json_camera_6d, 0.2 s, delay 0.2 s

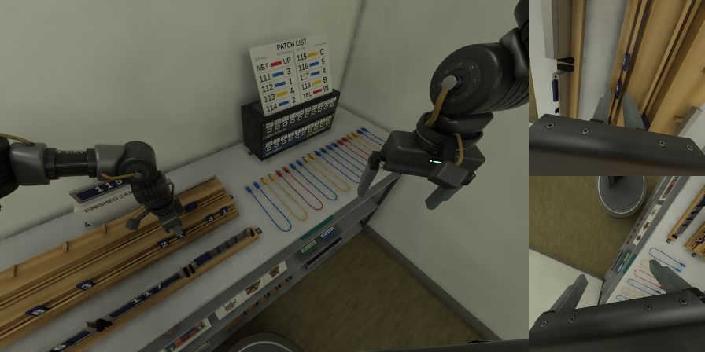R 244 35 382, 0 68 73, -97 -17 16, 110. L -286 171 677, 0 69 73, -57 -60 56, 22. Camera 709, 0 -68 -73
{"right": {"position": [0.244, 0.035, 0.382], "rotation": [-0.236, 0.710, -0.664, -0.972, -0.175, 0.158], "gripper": 0.110}, "left": {"position": [-0.286, 0.171, 0.677], "rotation": [-0.821, 0.414, -0.393, -0.571, -0.596, 0.564], "gripper": 0.022}}

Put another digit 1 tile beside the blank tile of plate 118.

{"right": {"position": [0.244, 0.036, 0.382], "rotation": [-0.237, 0.709, -0.664, -0.971, -0.176, 0.159], "gripper": 0.110}, "left": {"position": [-0.288, 0.172, 0.681], "rotation": [-0.821, 0.415, -0.393, -0.571, -0.599, 0.561], "gripper": 0.022}}
